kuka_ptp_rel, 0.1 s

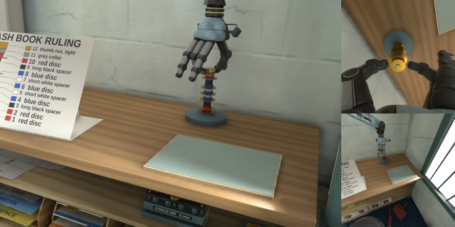R joints 3 62 -36 66 35 62 148, 853 -310 166, 0 0 -100, -99 15 0, 46, tips 0 -36 159, 30 107 170, 0 33 160, -30 107 170. Torso joints 661. Base. Camera -73 -927 385, 73 61 -32, 65 -76 5

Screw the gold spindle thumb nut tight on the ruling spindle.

GRIP(46.6)
SET_index({index_x 0.0, index_y 2.7, index_z -2.5})
SET_ring({ring_x 0.0, ring_y 3.1, ring_z -2.5})
